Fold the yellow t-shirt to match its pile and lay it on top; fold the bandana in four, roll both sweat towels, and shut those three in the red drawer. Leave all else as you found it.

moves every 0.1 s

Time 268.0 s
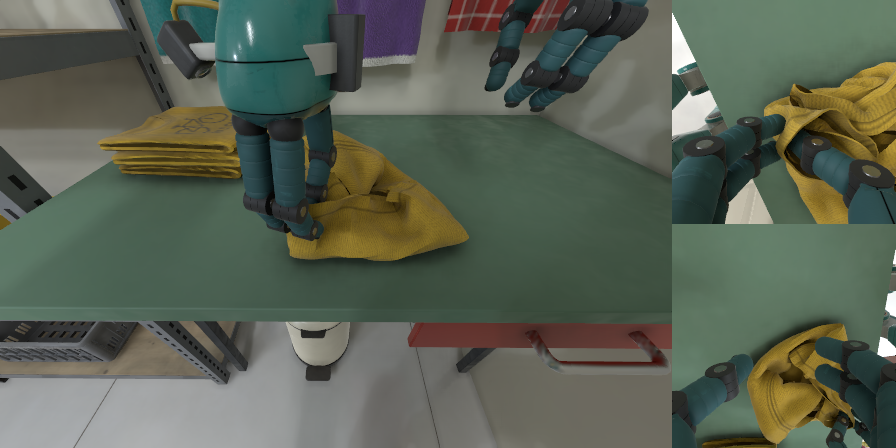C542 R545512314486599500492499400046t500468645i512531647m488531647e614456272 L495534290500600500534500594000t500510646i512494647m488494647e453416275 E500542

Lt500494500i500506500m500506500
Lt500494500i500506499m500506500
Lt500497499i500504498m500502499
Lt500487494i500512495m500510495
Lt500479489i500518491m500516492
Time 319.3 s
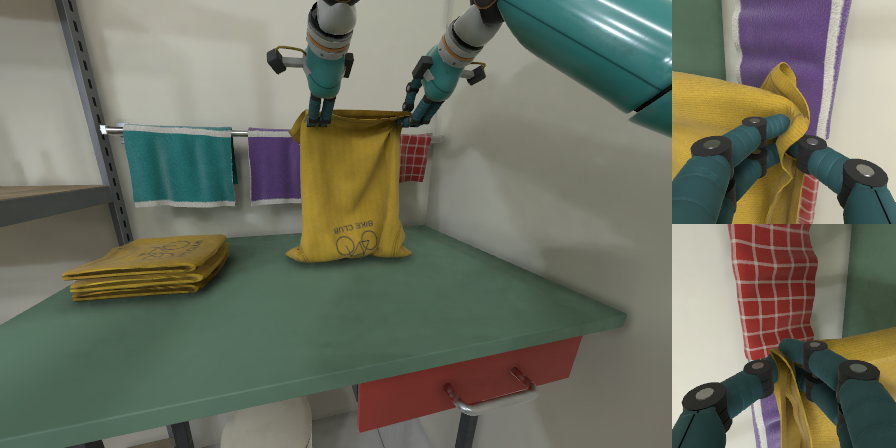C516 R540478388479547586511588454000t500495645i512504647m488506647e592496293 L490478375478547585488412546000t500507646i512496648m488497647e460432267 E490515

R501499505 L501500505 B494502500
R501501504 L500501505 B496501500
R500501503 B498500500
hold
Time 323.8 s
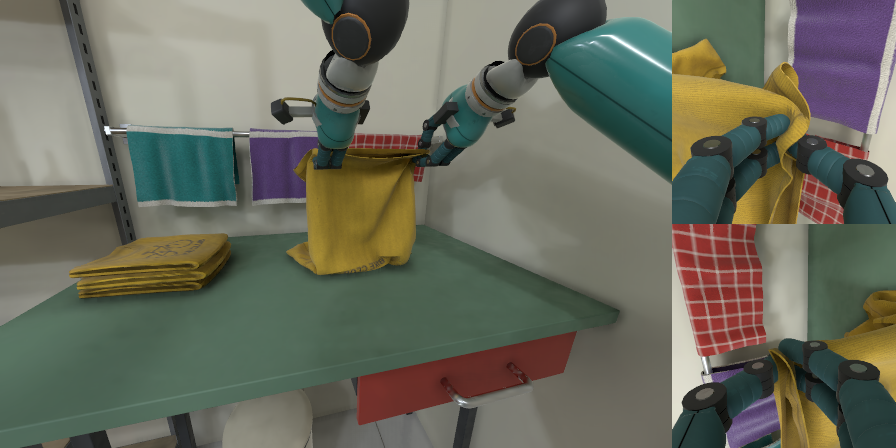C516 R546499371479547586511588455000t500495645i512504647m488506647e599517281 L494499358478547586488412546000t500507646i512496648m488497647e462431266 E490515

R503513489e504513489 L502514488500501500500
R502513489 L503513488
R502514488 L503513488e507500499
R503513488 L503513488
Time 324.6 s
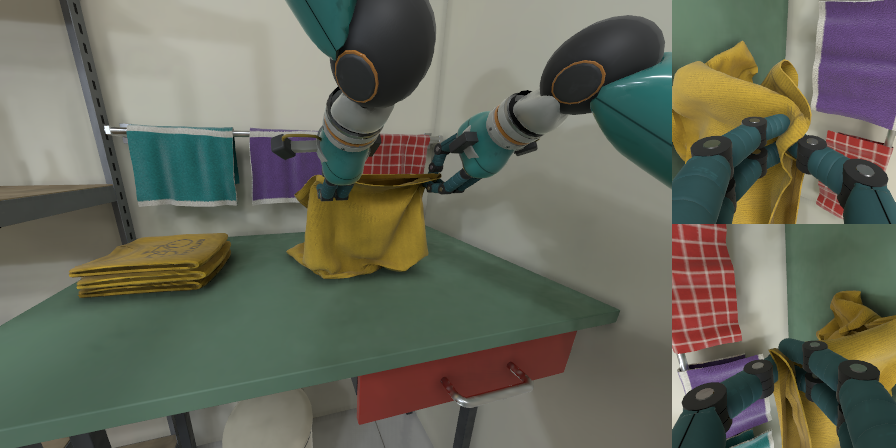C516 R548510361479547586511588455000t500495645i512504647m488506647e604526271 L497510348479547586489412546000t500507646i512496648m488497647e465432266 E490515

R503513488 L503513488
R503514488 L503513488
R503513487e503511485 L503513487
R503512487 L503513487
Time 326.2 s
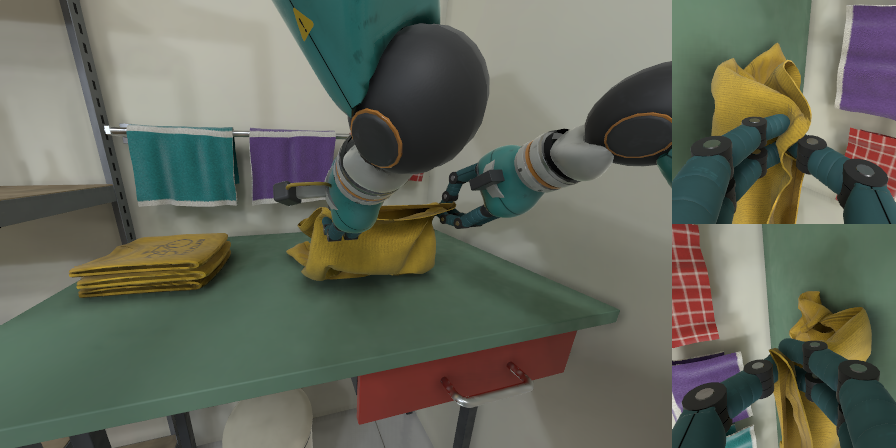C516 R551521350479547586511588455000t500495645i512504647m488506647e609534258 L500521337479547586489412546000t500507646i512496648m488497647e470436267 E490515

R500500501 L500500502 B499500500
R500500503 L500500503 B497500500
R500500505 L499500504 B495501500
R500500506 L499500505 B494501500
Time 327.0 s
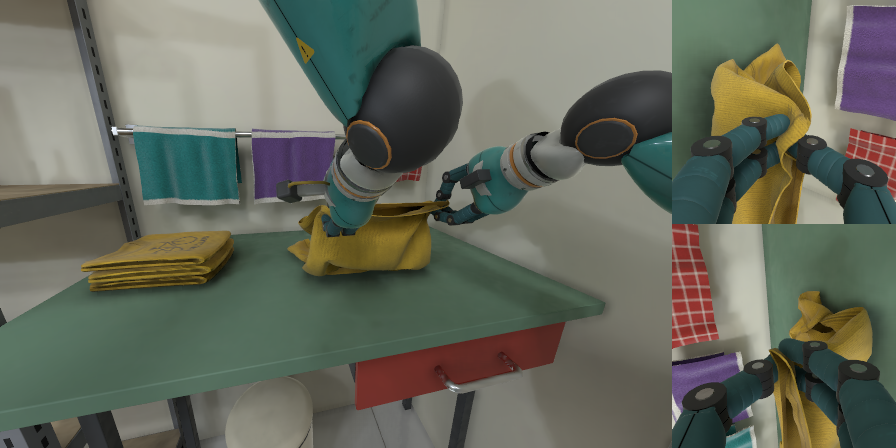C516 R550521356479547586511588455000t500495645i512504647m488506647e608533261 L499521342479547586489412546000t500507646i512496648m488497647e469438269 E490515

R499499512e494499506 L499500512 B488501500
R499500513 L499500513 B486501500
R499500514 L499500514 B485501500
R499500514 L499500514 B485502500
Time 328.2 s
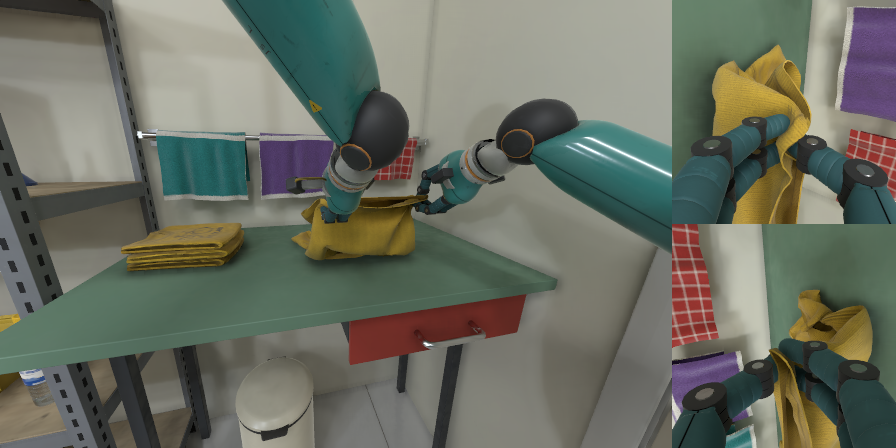C516 R548521375479547586511588454000t500495645i512504647m488506647e600528273 L497521362479547586489412546000t500507646i512496648m488497648e468447273 E490515

R499499514 L499500514 B485501500
R499500513 L498500514500499500500 B486501500
R499500514 L499500514 B487501500
R499501513 L499500512 B487501500
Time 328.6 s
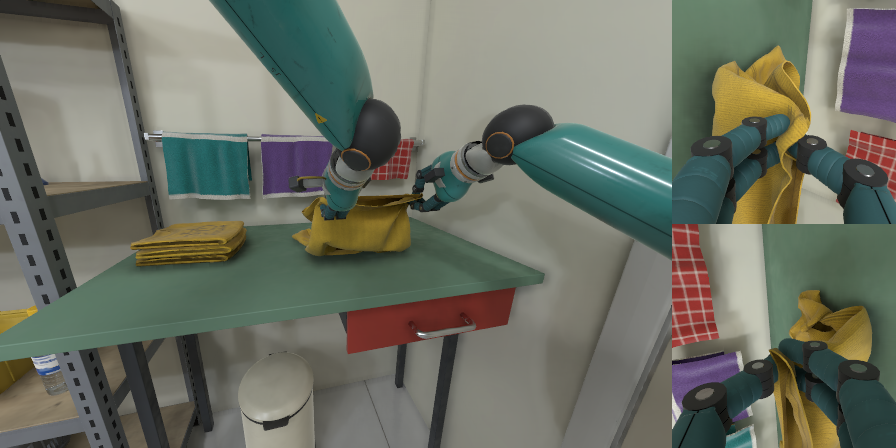C516 R548521381479547586511588455000t500495645i512504647m488506647e598526276 L496521368478547585489412546000t500507646i512496648m488497648e468451274 E490515

R499499511 L499500511 B488501500
R499500509 L499500509 B490501500
R499500509 L499500509 B491501500
R499501508 L499501508 B492501500
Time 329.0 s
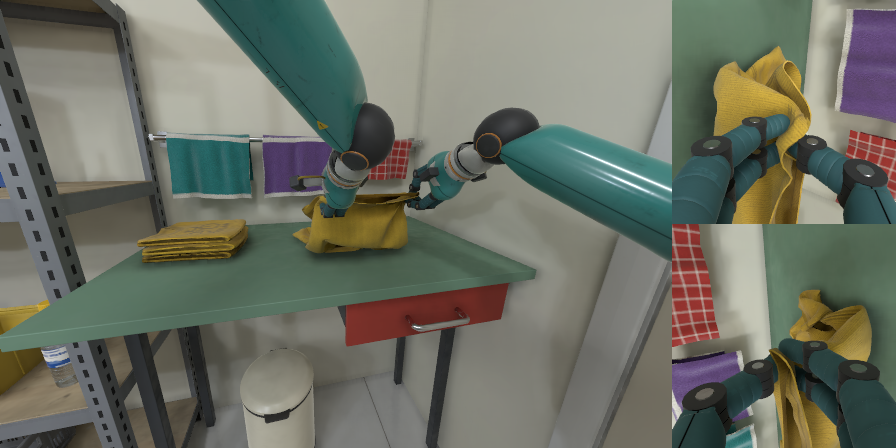C516 R547521386479547586511588455000t500495645i512504647m488506647e596524278 L496521372478547585489412546000t500507646i512496648m488497648e468454274 E490515

R499500506 L500501506 B494501500
R499499504 L500499504 B496501500
R500500503 L499500504 B497500500
R500501502
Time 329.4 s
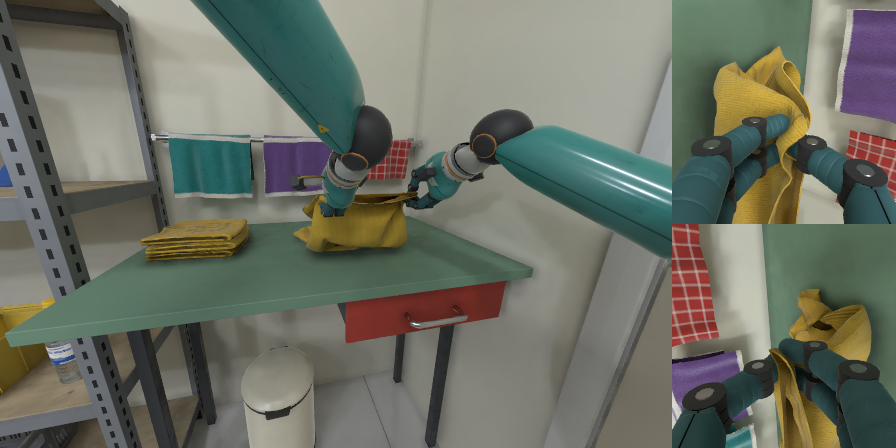C516 R547521387479547586511588455000t500495645i512504647m488506647e595523279 L496521374478547586489412546000t500507646i512496648m488497648e468456274 E490515

hold
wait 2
R500500500
hold
hold
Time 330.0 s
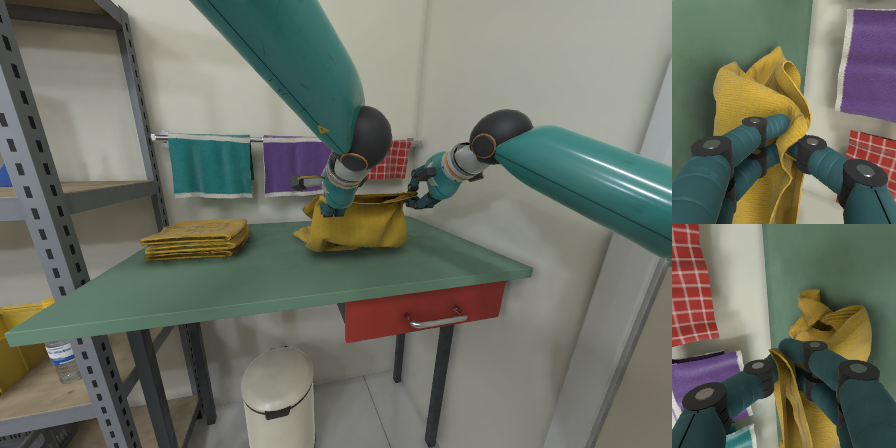C516 R547521387479547586511588455000t500495645i512504647m488506647e595523279 L496521374478547586489412546000t500507646i512496648m488497648e468456274 E490515

R501505495e508500496 L501505495e496503501
R503511490e515500492 L503510490e494505503
R504514487e515503490 L503513488e496505502
R504513487e510507489 L504512488
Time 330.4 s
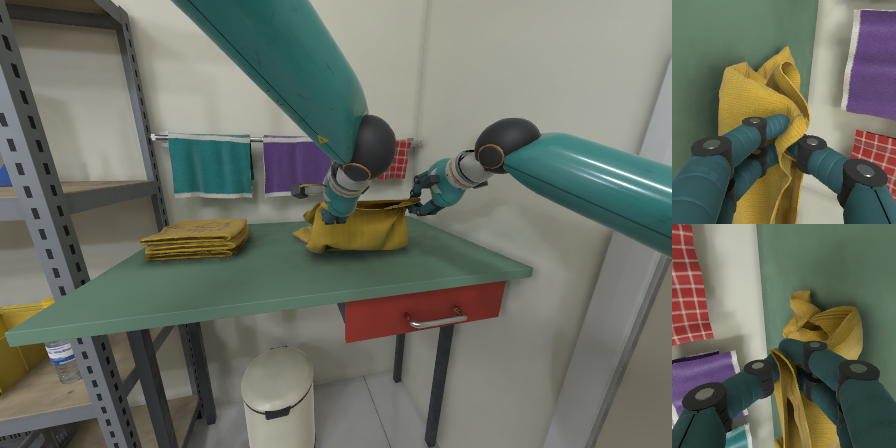C516 R548525384479547586511588455000t500495645i512504647m488506647e600523276 L497525371478547585489412546000t500507646i512496648m488497648e466458275 E490515

R504511488 L504511488
R503512488 L504511488
R503512487 L503512487
R504512487 L503512487
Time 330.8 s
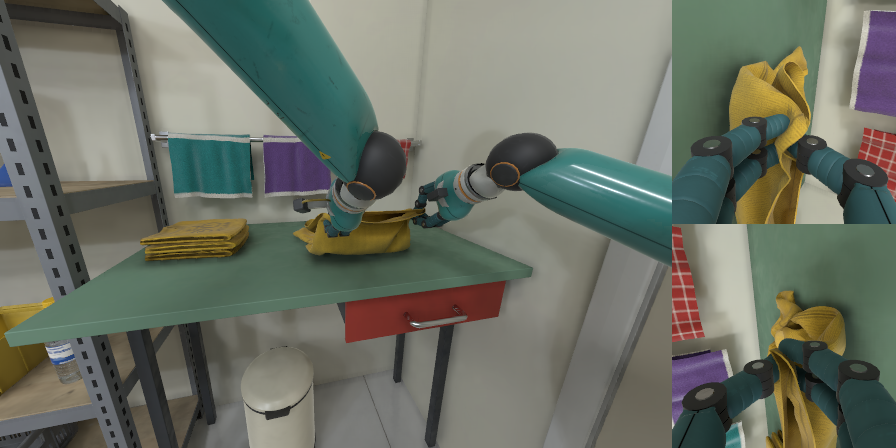C516 R550530378479547586511588455000t500495645i512504647m488506647e603527271 L498530365478547586489412546000t500507646i512496648m488497648e467458275 E490515

R504512487 L503511487
R503511487 L503511487
R503511487 L503512487
R503511487 L504512487
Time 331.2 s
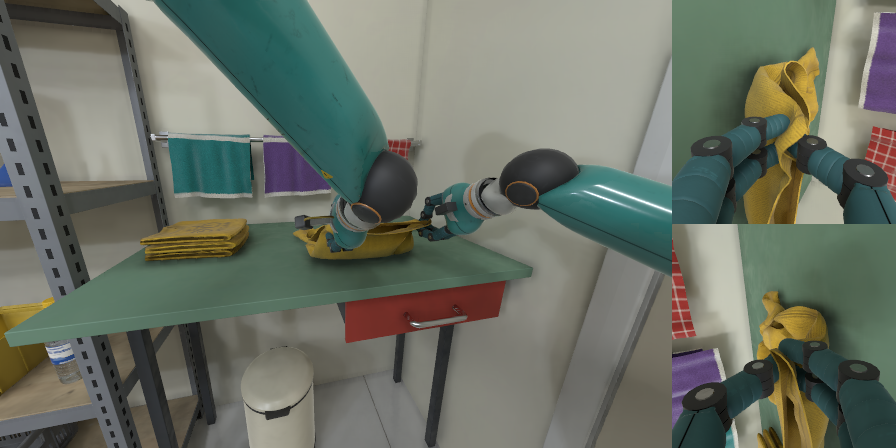C516 R551535372479547586511588455000t500495645i512504647m488506647e606530265 L500535360478547586489412546000t500507646i512496648m488497648e468459275 E490515

R503512487e504509486 L504511486
R503511486e503509485 L503511486
R503511486e504508485 L503511486
R503511487e505507486 L503510486
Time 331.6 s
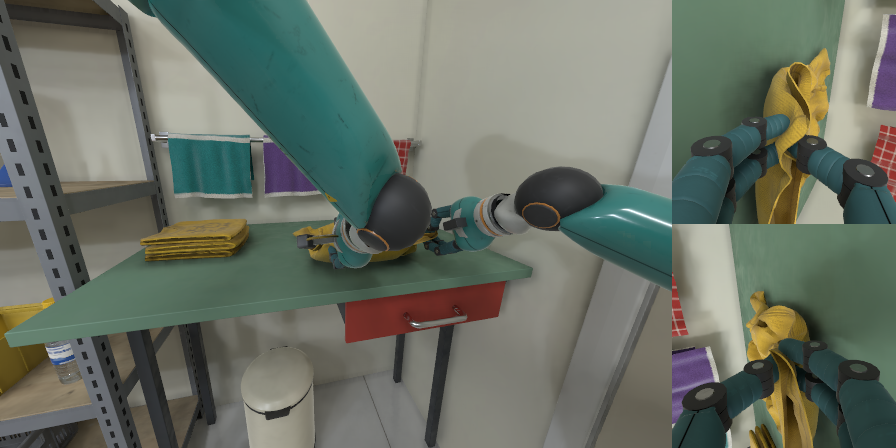C516 R553540366479547586511588455000t500495645i512504647m488506647e608534259 L501540354478547586489412546000t500507646i512496648m488497648e469461275 E490515

R503511486e505507486 L503511486
R504510486e505506486 L503510486
R503509486e505505485 L504509485
R503510485e505505485 L504509485
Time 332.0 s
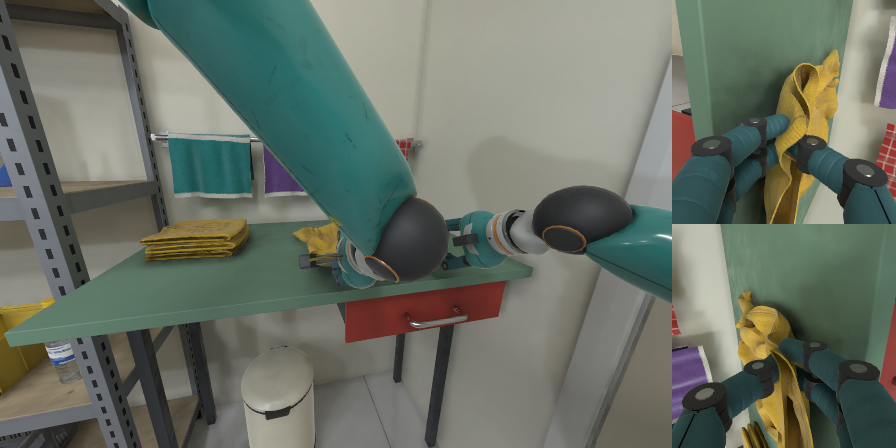C516 R554545360479547586511588455000t500495645i512504647m488506647e610536253 L503544347478547586489412546000t500507646i512496648m488497648e471462275 E490515

R503509485e505505485 L504509485
R504509485e505505484 L503510485
R504506485e505504484 L504507485
R504506485e505504485 L504506485
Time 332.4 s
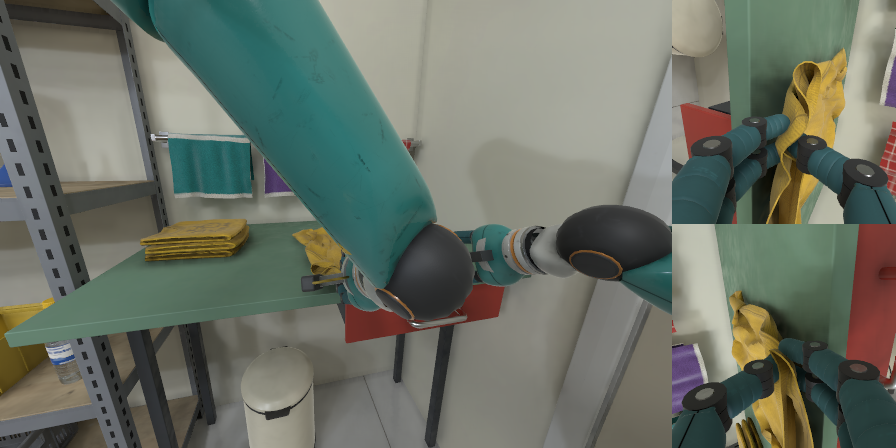C516 R556548353479547586512588455000t500495645i512504647m488506647e613538246 L505548341478547586489412546000t500507646i512496648m488497648e473464274 E490515

R502505491 L502504490
hold
L500499501
hold
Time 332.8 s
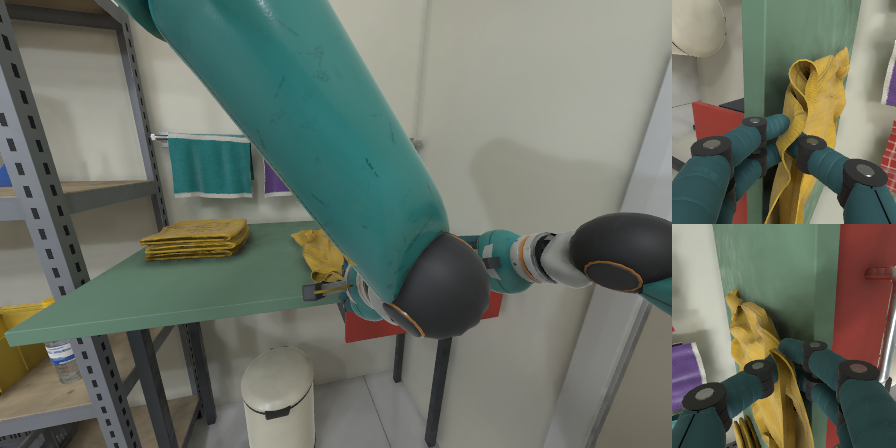C516 R556549351479547586512588455000t500495645i512504647m488506647e613539244 L505549338478547586489412546000t500507646i512496648m488497648e473464274 E490515

hold
hold
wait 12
R501501500 L497501500
R501502501 L493502499
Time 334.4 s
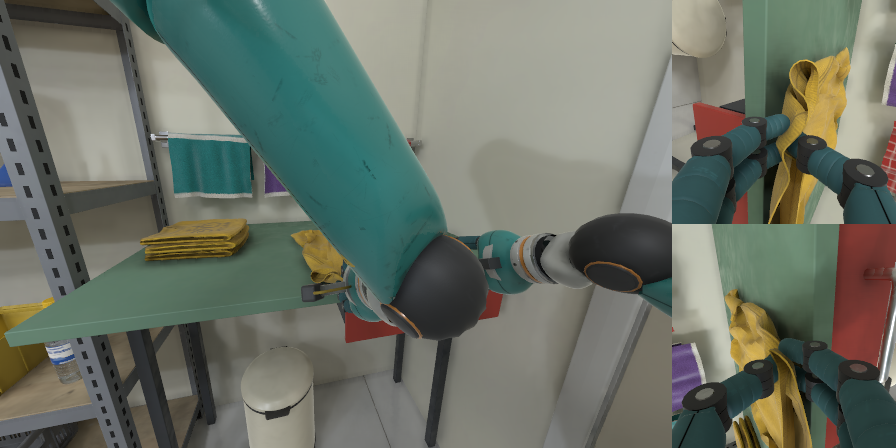C516 R557549351479547586512588455000t500495645i512504647m488506647e613539244 L504549338478547585489412546000t500507646i512496648m488497648e473464274 E490515

R501503502 L492503499
R501503502 L492503500
R501503501 L492503500500500499500e497498500
R501502501 L493503499
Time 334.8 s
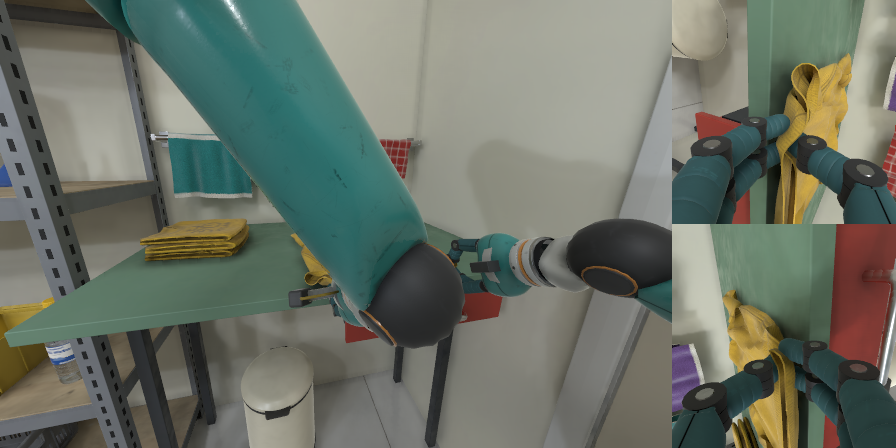C516 R557551352479547586512588455000t500495645i512504647m488506647e613539244 L501551338479547586488412546000t500507646i512496648m488497648e471464275 E490515

R501501501 L495501499
hold
R501500500
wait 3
Rt500522487i500481490m500481490 Lt500476486m500518489
Rt500513492i500490494m500490494 Lt500485491i500511493m500509493
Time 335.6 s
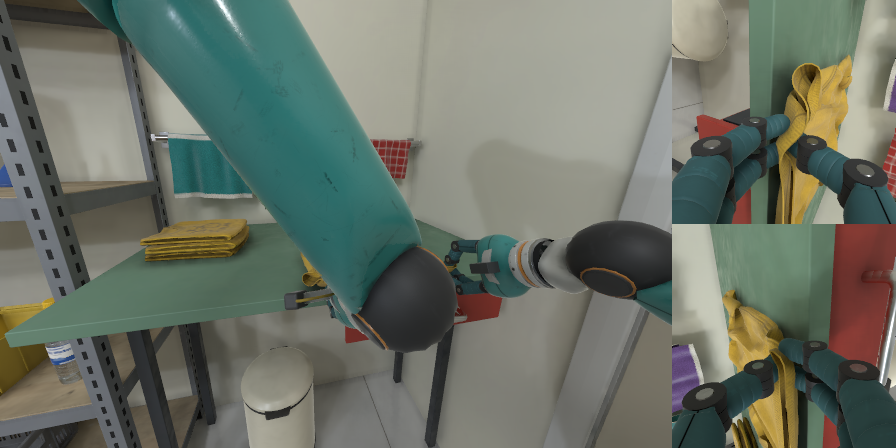C516 R557551352479547586512588455000t500495645i512504647m488506647e613539244 L500551338479547586488412546000t500507646i512496648m488497647e471464275 E490515

Rt500494498i500507498m500506498 Lt500504497i500493498m500492498
Rt500481500i500516499m500517499 Lt500517500i500481499m500481500
Rt500479501i500520500m500518500 Lt500520501i500481500m500480500
Rt500483502 Li500484500m500484500
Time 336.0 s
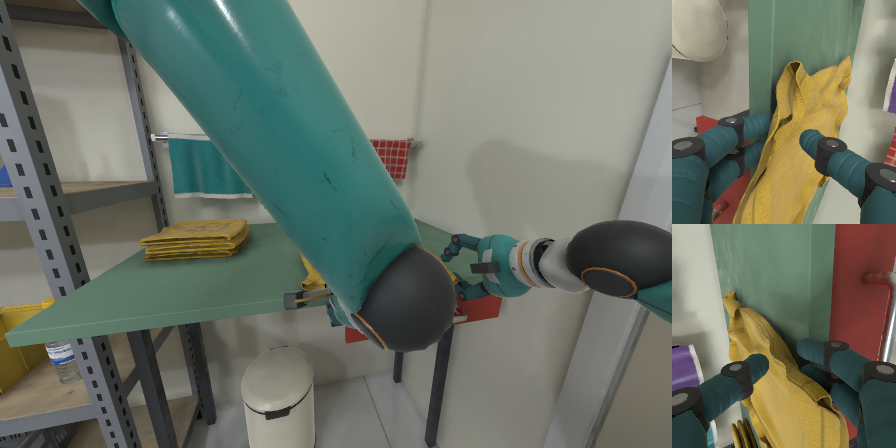C516 R557551352479547586512588455027t500477645i512520646m488522646e613539244 L500551338479547585488412546027t500523646i512479647m488479646e471464275 E490515

Rt500494500i500508500m500506500 Lt500506500i500493500m500493500
Rt500499500i500502500 Lt500501500i500498500m500498500
Lt500499500
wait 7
R503499491 L503499491
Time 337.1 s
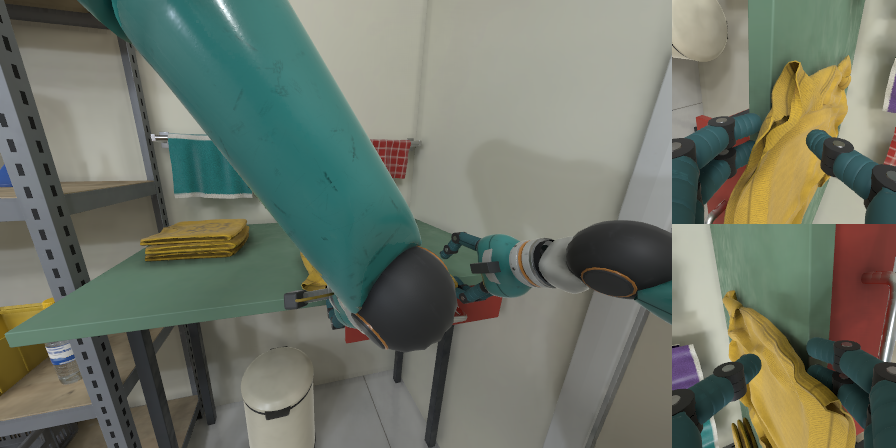C516 R557551352479547586512588455034t500474645i512525646m488525646e613539244 L500551338479547586488412546033t500526646i512475646m488475646e471464275 E490515

R505497482 L505497482
R505493479 L505493478
R503491480 L503490480500501501500
R500490484497500500500e505497496 L500489486496503502500
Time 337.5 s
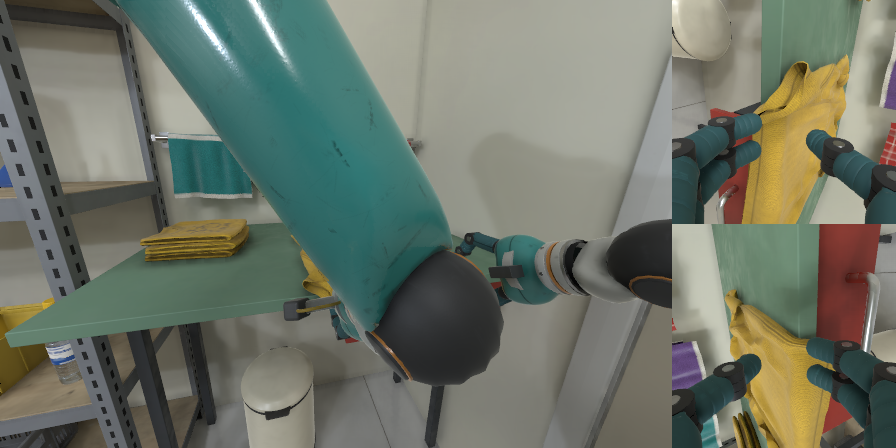C515 R559548344479547586512588455034t500474645i512525646m488525646e617538238 L502548330479547586489412546033t500526646i512476646m488475646e472460274 E490515

R496489489493500499500e503495508 L497490492491504504500
R492487492492500498500 L495487495488506505500e489472497
R489485493491500498500 L495485496486507506500
R487484494491500498500 L493483496487507506500
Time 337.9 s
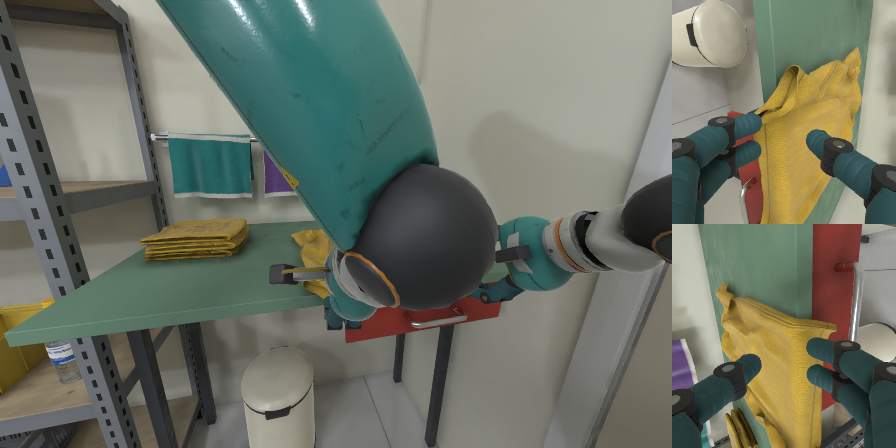C516 R556543339480556580513583445034t500474645i512525646m488525646e618535244 L501543326482560578499420560033t500526646i512476646m488475646e467449273 E490515

R485483495491500498500 L492483497487506505500
R484483496492500498500 L492483499488506505500
R484483497492500498500 L492482499488506505500
R485484498491500498500 L492483500488507505500
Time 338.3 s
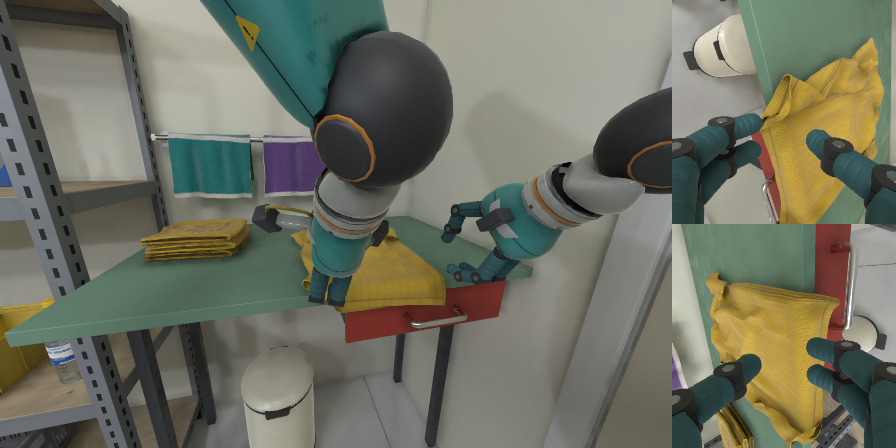C516 R550535337482566573515575435034t500474645i512525646m488525646e614531257 L497536325484572568511433574033t500526646i512476646m488475646e459438270 E490515

R486485500491500498500 L493484501489508505500e486481492
R489488501492501499500e482492526 L494486502490510504500e486484493
R490489502492502499500 L495487502490512504500
R491491502491502499500 L494490503490513504500
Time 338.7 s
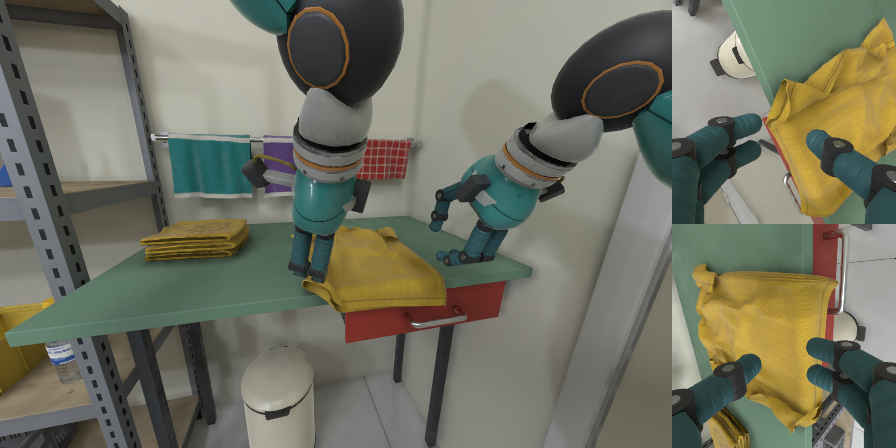C515 R544530337485576564516565426034t500474645i512525646m488525646e606527268 L495530325489581557526447581033t500526646i512476646m488475646e453431267 E490515

R490489503492502500500e489483523 L494487505491513504500
R490491503492503500500e491481521 L494488505491513504500
R490490503492503499500e489481521 L494488505491513504500
R489490502491502499500e490479521 L494488506491513504500
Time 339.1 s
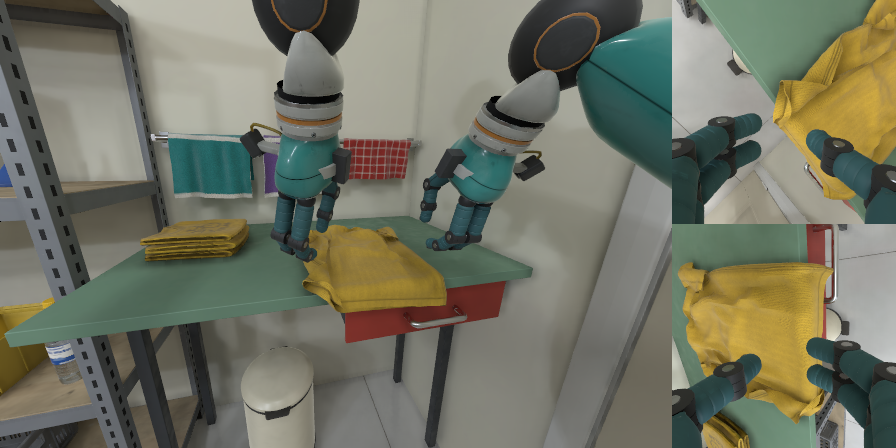C516 R540526338488583555513556418034t500474645i512525646m488525646e601520278 L492524327494588547544460580033t500526646i512476646m488475646e445430266 E490515

R489491503491502499500e492477520 L494489507490513504500
R490490504492502500500e493475519 L494488507490513504500
R490489505492502500500e492475517 L493487508491513504500
R490490505491502499500e490475517 L493487508491513504500
